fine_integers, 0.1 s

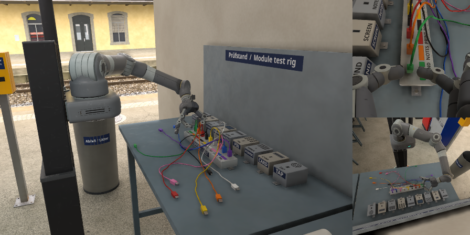R 604 175 61, -8 -74 -67, -100 8 3, 21, tips 0 -24 157, 30 110 169, 0 20 160, -30 101 173. Base. Camera -35 -1163 554, 35 89 -28, 93 -38 -3
60434,17507,6088,16545,-17650,7041,2140,0,-2442,15687,3034,10960,16923,0,2028,16018,-3034,10147,17344,0,0,0

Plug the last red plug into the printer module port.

60575,18842,8318,16903,-18714,7393,2846,0,-2642,15787,3034,12161,16023,0,2447,16020,-3034,11747,16244,2,0,-1
